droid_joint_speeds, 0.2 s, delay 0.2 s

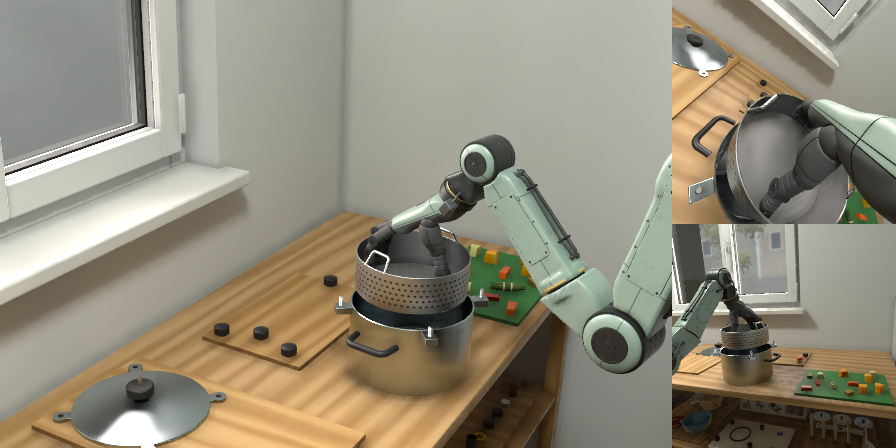R joints -6 8 128 1 -102 -1, 543 75 964, -5 -1 -100, 99 14 -5, 115, tips 18 -13 144, 27 151 131, 5 150 133, -16 151 128. Torso joints 663. Base. Camera -448 1210 1662, 67 -64 -37, -68 -73 2

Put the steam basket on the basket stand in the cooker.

[0.00, -0.24, -0.35, 0.00, 0.60, -0.01, 0.00, 0.000, 0.000, 0.000, 0.000, 0.000, 0.000, 0.000, 0.000, 0.000, 0.000, 0.000, 0.000, 0.000, 0.000, 0.000, 0.00]
